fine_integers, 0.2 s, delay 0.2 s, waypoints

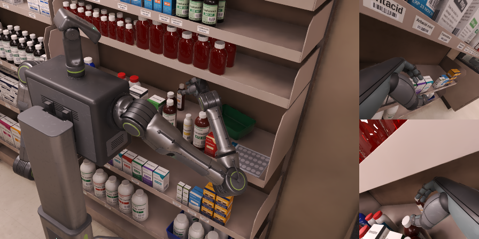R 504 -189 1330, 8 88 -47, 99 -4 10, 48, tips 19 23 148, 28 89 149, 8 88 149, -12 48 78, -26 47 71. L 324 81 954, -15 -84 -53, -98 18 0, 44, tips 18 -25 148, 28 -86 149, 7 -87 149, -12 -48 79, -26 -47 71. Camera -712 -930 2189, 68 43 -59, 56 -83 4
50385,-18896,133028,-15717,-16104,-10466,4766,1866,2312,14830,2794,8883,14937,770,8834,14886,-1168,4819,7830,-2562,4670,7104,32356,8095,95407,14366,-17172,7957,4381,1818,-2492,14790,2801,-8624,14933,749,-8683,14905,-1181,-4789,7876,-2573,-4693,7089

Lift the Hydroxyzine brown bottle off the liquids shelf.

54871,-17953,135086,-15829,-15662,-14124,4780,1770,2303,14829,2841,8917,14935,766,8825,14883,-1171,4824,7767,-2503,4681,7048,32368,8223,95387,14370,-17175,7951,4387,1823,-2520,14835,2797,-8586,14938,747,-8622,14909,-1186,-4795,7948,-2526,-4712,7104
